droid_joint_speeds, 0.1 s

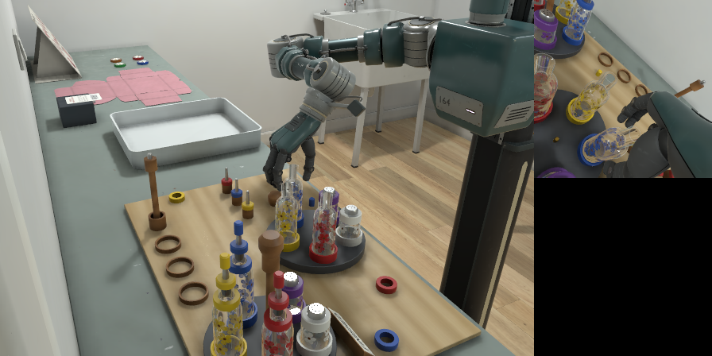R joints 77 43 -81 126 47 -87 77, 483 -46 140, -1 0 -100, 100 8 -1, 55, tips 15 12 125, 23 81 126, 7 82 126, -10 41 64, -21 39 58. Torso joints 623. Base. Camera 930 747 621, -39 -79 -47, -90 44 0

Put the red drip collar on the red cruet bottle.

[0.31, -0.14, 0.28, -0.01, 0.45, -0.32, -0.04, 0.42, 0.000, 0.000, 0.000, 0.000, 0.000, 0.000, 0.000, 0.000, 0.000, 0.000, 0.000, 0.010, -0.005, 0.001, 0.011, 0.000, 0.000, 0.000, 0.00]
